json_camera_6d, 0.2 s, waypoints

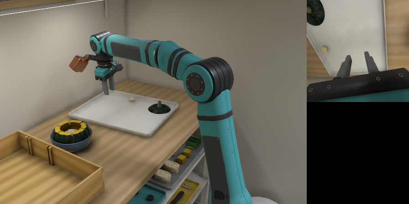R -199 -55 1392, 5 85 52, -44 49 -75, 36. Base. Camera 668, 1 -91 -42
{"arm": {"position": [-0.199, -0.055, 1.392], "rotation": [0.897, 0.188, -0.401, -0.439, 0.489, -0.754], "gripper": 0.036}, "base": [0.000, 0.000, 0.000]}

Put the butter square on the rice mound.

{"arm": {"position": [-0.160, -0.069, 1.466], "rotation": [0.846, 0.226, -0.484, -0.532, 0.423, -0.733], "gripper": 0.036}, "base": [0.000, 0.000, 0.000]}
